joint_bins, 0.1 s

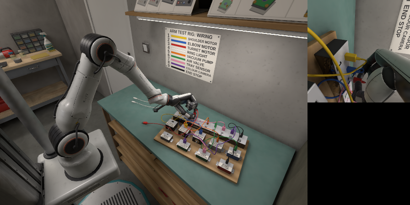R joints -11 31 118 -141 50 74, 719 -42 82, 34 -76 -55, 92 39 3, 0, tips 25 52 154, 26 80 157, 9 64 89, -14 61 79, -31 59 72. Torso joints 579. Base. Camera 162 -526 731, 39 70 -60, 85 -53 -7

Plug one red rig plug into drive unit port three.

128 127 129 128 128 128 0 128 128 128 128 128 128 128 128 128 128 128 128 128 128 128 128 128 128 128
